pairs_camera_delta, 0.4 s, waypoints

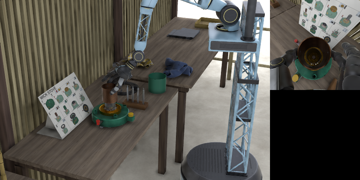R -161 -15 2780, -66 74 14, -28 -42 86, 93, tips 0 -62 176, 30 95 176, 0 55 178, -30 99 175. Base. Camera 1420, 0 -90 -43

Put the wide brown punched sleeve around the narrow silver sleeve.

position x=+2 y=+48 z=+23 grip=-15 thumb thumb_x=+0 thumb_y=+19 thumb_z=+0 index index_x=+0 index_y=+0 index_z=+0 middle middle_x=+0 middle_y=-26 middle_z=-3 ring ring_x=+0 ring_y=-1 ring_z=+1
